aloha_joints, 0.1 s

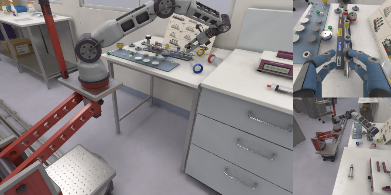R joints 40 59 52 35 100 -46, 874 -303 949, 2 73 -69, 100 2 5, 31, tips 19 -24 146, 18 23 145, -18 24 147, -18 -24 146. Torso joints 354. Base. Camera -241 -769 1316, 67 50 -55, 60 -80 0
[0.706, 1.027, 0.914, 0.609, 1.752, -0.810, 0.24, 0.019, -0.024, 0.146, 0.018, 0.023, 0.145, -0.018, 0.024, 0.147, -0.018, -0.024, 0.146, 0.354, 0.000, 0.000, 0.000]

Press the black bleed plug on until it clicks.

[0.702, 1.046, 0.916, 0.589, 1.732, -0.804, 0.25, 0.019, -0.024, 0.146, 0.018, 0.025, 0.147, -0.018, 0.025, 0.147, -0.018, -0.024, 0.146, 0.353, 0.000, 0.000, 0.000]
